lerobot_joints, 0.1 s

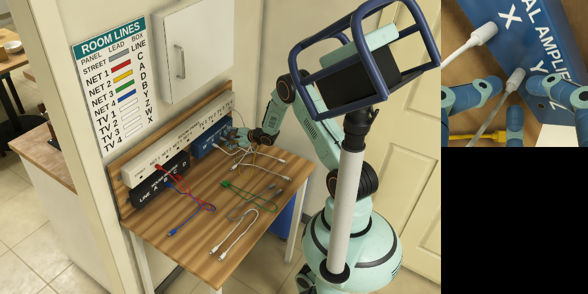R joints 27 51 106 -35 -46 74, 623 -216 82, 87 0 -50, 25 -86 44, 27, tips 0 -22 146, 18 11 146, -19 11 147. Torso joints 301. Base. Camera -186 913 1200, 46 -61 -64, -80 -60 -1
{"j1.pos": 26.5, "j2.pos": 50.9, "j3.pos": 105.8, "j4.pos": -34.8, "j5.pos": -46.0, "j6.pos": 74.0, "grip.pos": 19, "thumb_x.pos": 0.0, "thumb_y.pos": -21.5, "thumb_z.pos": 146.3, "index_x.pos": 18.4, "index_y.pos": 10.7, "index_z.pos": 146.5, "middle_x.pos": -18.5, "middle_y.pos": 11.1, "middle_z.pos": 146.7, "t1.pos": 300.9, "forward.pos": 0.0, "left.pos": 0.0, "turn_left.pos": 0.0}

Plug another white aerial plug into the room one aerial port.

{"j1.pos": 27.4, "j2.pos": 48.6, "j3.pos": 109.2, "j4.pos": -35.4, "j5.pos": -47.0, "j6.pos": 73.6, "grip.pos": 19, "thumb_x.pos": 0.0, "thumb_y.pos": -22.3, "thumb_z.pos": 147.0, "index_x.pos": 18.5, "index_y.pos": 10.6, "index_z.pos": 146.5, "middle_x.pos": -19.2, "middle_y.pos": 11.4, "middle_z.pos": 146.3, "t1.pos": 300.9, "forward.pos": 0.2, "left.pos": 0.0, "turn_left.pos": 0.0}
